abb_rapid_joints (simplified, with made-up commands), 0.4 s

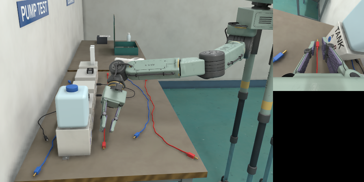R joints -61 89 98 73 143 89 -121, 809 465 60, 10 82 -57, 95 10 31, 20. Torso joints 572. Base. Camera 700 1271 512, 1 -93 -36, -100 -2 2
MoveAbsJ [-61.3,89.0,98.4,72.5,143.5,89.0,-121.4], v10, fine, tool0;
g_MoveTo 20.2;
Set_torso [571.6];
Set_base [0.0,0.0,0.0];

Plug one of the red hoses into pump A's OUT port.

MoveAbsJ [-60.3,86.4,99.9,67.8,145.2,84.5,-121.0], v100, fine, tool0;
Set_base [0.1,0.0,0.0];
